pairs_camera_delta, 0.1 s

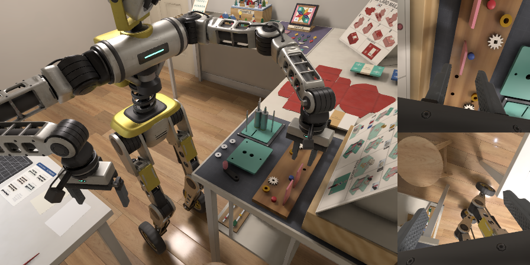R -242 170 633, 8 76 65, -99 -2 14, 110. L 314 78 761, 8 75 65, -79 -35 50, 36. Base. Camera 715, -8 -76 -65

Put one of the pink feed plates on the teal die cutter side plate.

R: position x=+0 y=+0 z=+0 | L: position x=+2 y=+9 z=+9 rotation rx=-0.2 ry=+0.3 rz=-0.3 | base forward=+0 left=+0 turn_left=+0.0
